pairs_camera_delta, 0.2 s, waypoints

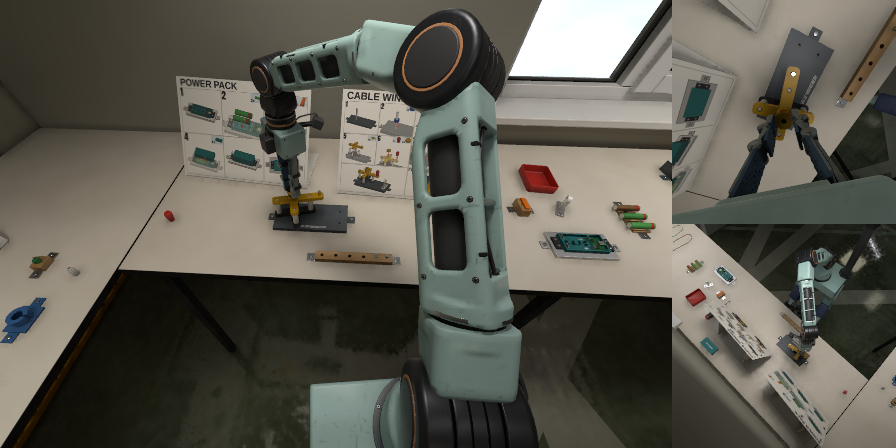R -117 -98 747, 0 65 76, 59 61 -53, 26. Base. Camera 1428, 0 -65 -76

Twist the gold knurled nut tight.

position x=+0 y=-1 z=+0 rotation rx=+0.0 ry=+19.6 rz=+22.1 grip=-26 | base forward=+0 left=+0 turn_left=+0.0
